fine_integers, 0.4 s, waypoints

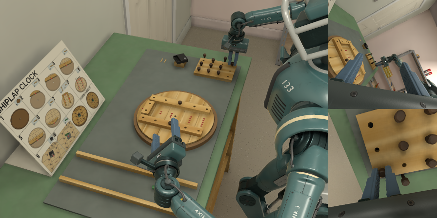R 297 -510 44, 0 0 -100, 100 -9 0, 13. L 434 182 268, 26 -97 0, -62 -16 77, 73. Base. Camera 244 915 1054, 19 -71 -68, -97 -24 -1
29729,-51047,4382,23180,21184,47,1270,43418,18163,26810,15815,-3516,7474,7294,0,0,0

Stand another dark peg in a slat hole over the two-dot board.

30461,-49739,9239,23184,21173,44,0,43418,18162,26804,15815,-3515,7473,7294,-3,-6,0
